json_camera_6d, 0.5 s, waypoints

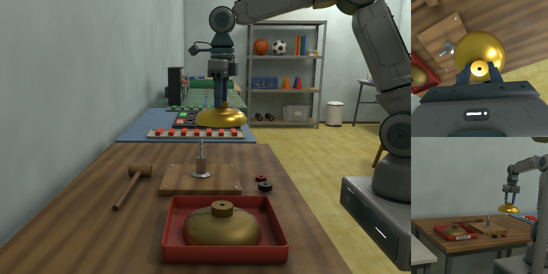R 44 -100 1023, -1 97 24, 33 -22 92, 40. Camera 338, 0 -97 -23
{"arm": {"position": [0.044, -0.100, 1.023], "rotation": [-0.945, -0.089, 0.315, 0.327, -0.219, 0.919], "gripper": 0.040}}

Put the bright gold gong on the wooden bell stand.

{"arm": {"position": [-0.008, -0.064, 0.912], "rotation": [-0.987, -0.056, 0.147, 0.156, -0.226, 0.962], "gripper": 0.030}}
